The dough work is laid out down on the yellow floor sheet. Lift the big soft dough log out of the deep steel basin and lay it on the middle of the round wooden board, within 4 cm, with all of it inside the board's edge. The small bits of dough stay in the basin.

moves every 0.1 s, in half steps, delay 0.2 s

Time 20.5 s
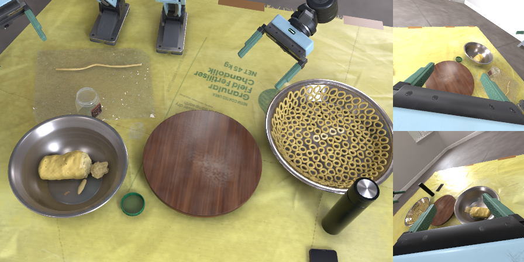C557 R413695426556537426417528451110e378661542 L549698424434547442432495573110e575649528

hold
R500506500 L500506500
R500518500e504514500 L500518500e512506497
R500528498e504526498 L500528500e516510495
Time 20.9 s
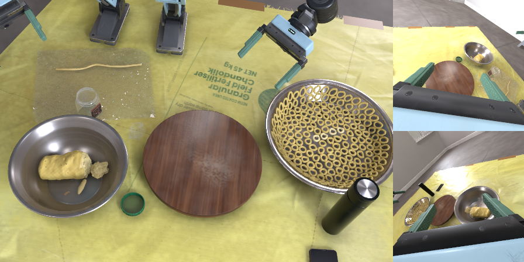C557 R413695426556537426417528451110e378661543 L549698424434547442432495573110e575649528

R500530498e504524498 L500530500e512514495
R500520500e504516500 L500520500e508508495
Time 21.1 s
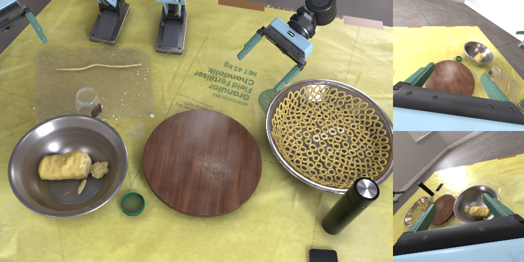C557 R413697426556537426417528451110e379663542 L549701424434547442432494573110e576649527

R500510502 L500510500e508500497
hold
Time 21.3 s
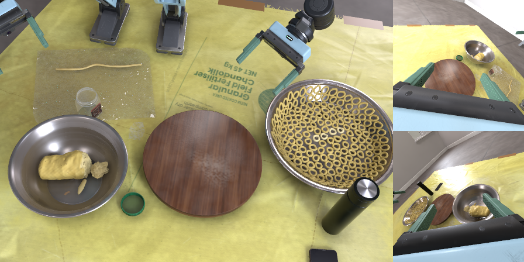C557 R413700426556537426417528451110e379665542 L548704424434547442432495573110e577651527

hold
hold
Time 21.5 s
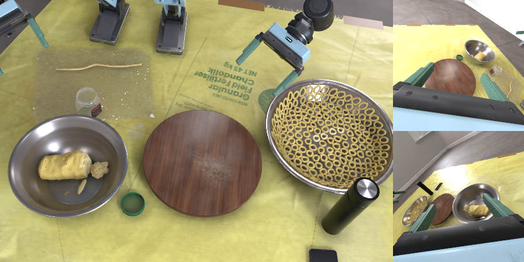C557 R413701426556537426417528451110e379666542 L549705424434547442432495573110e578651527

L475506494502500496470
L449514488505502492500
L424520481507502491500
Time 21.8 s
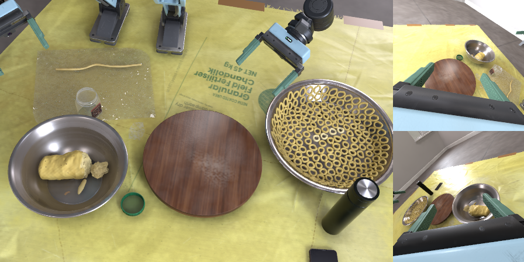C557 R413701426556537426417528451110e379666542 L549705424434547442432495573110e578651527

L410524476507502489500
L404524475507502487500e485532463
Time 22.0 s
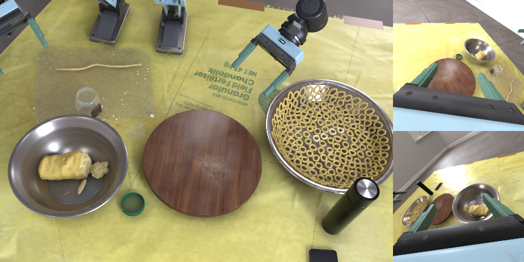C557 R413701426556537426417528451110e379666542 L543706422435551444433495574088e579651525

L404524477509500489500e463546464
L404528477509500489500e443554466
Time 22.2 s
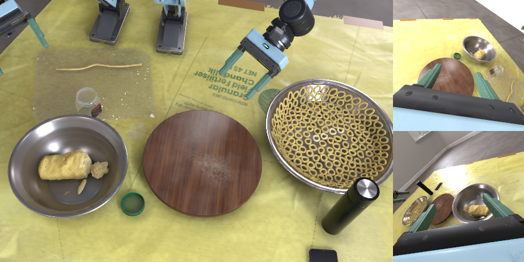C557 R413701426556537426417528451110e379666542 L533709420436555446433496574080e579653521

L406530477509502487500
L406530477509502487500
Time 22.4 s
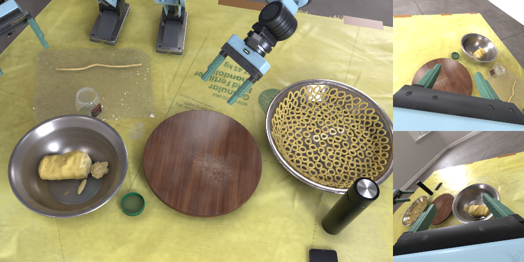C557 R413701426556537426417528451110e379666542 L522712417438559448433496574080e575658517

L406532477509502487500
L406534477511502485500
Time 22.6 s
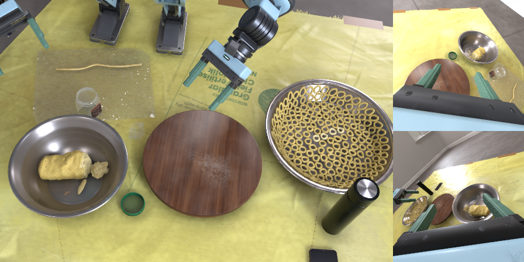C557 R413701426556537426417528451110e379666542 L512715414441563450433496575080e567665513

L408534476511502485500
L408536476511502485500
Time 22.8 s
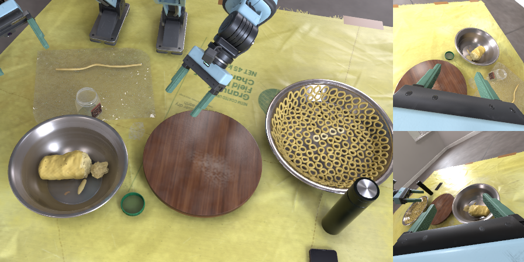C557 R413701426556537426417528451110e379666542 L501719412443568453434497575080e558670509

L408538478511502485500e414522452
L408540478511502485500e416514448
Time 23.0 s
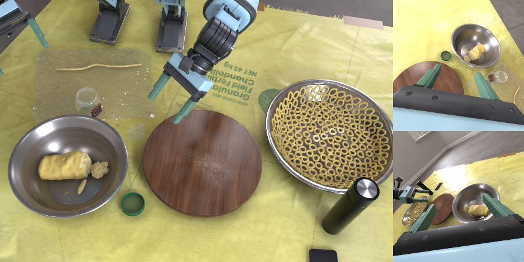C557 R413701426556537426417528451110e379666542 L491722409447573456434497575080e548675504

L412542478511502483500e416506446
L412544478513502481500e410500444
